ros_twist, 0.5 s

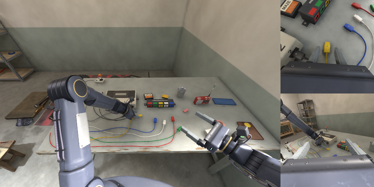R 364 -160 287, 64 77 -7, 77 -64 -1, 110. L 549 121 34, 35 -55 -76, -84 -54 0, 43. Camera 55 14 701, 73 12 -67, 17 -99 0

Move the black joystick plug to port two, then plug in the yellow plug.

right_twist: {linear: {x: 0.000, y: -0.001, z: 0.000}, angular: {x: 0.00, y: 0.00, z: 0.00}}
right_gripper: {position: 0.110}
left_twist: {linear: {x: 0.007, y: -0.012, z: -0.027}, angular: {x: 0.00, y: 0.00, z: 0.00}}
left_gripper: {position: 0.037}
